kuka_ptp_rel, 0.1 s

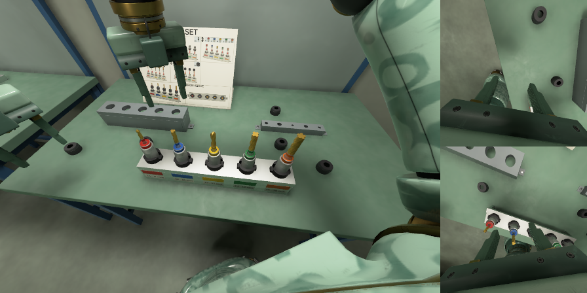R joints 135 10 -99 81 157 -111 98, 505 -6 239, 0 1 -100, 13 -99 -1, 62. L joints 123 55 -96 105 -118 120 -131, 504 282 168, 0 1 -100, 64 -76 0, 62. Torso joints 214. Base. Camera 194 -25 421, 59 -20 -78, -32 -95 0

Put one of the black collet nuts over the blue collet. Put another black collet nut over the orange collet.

R: PTP_REL {A1 -1.21, A2 3.60, A3 -0.38, A4 2.31, A5 -1.95, A6 0.42, A7 -1.51}
L: PTP_REL {A1 -2.02, A2 -3.46, A3 0.08, A4 -2.27, A5 -0.09, A6 -2.12, A7 0.32}
